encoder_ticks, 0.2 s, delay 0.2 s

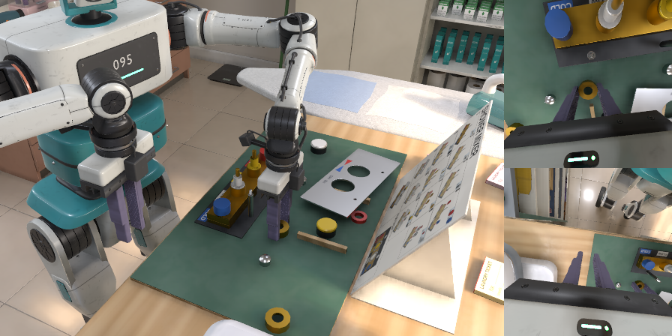R joints 110 52 -94 120 -74 94 -124, 374 -204 172, 0 0 -100, -20 98 0, 26. L joints 93 25 -104 91 93 -77 77, 480 97 24, 0 0 -100, -20 98 0, 45. Torso joints 391. Base. Camera 944 -594 762, -50 65 -57, 79 62 0
3303,2642,974,3415,1211,3116,641,26,3112,2331,863,3080,3107,1168,2923,45,391,0,0,2048

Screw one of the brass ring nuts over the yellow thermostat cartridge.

3303,2642,973,3416,1211,3116,642,26,3179,2370,881,3143,3156,1125,3063,35,391,0,0,2048
